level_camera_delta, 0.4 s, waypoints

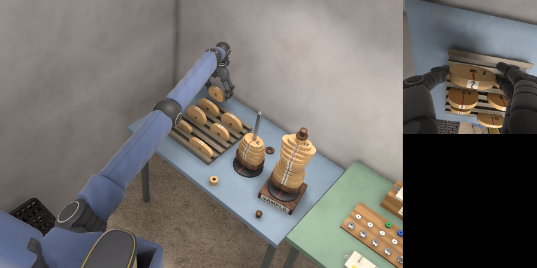R 182 1508 1722, 0 100 0, 80 1 -59, 98, tips 0 -54 178, 15 68 178, -15 65 179. Base. Camera 1645, 5 73 68, 100 -7 0

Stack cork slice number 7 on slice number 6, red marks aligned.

R500479500500500500485t500516499i500500500m500479500 B500500500
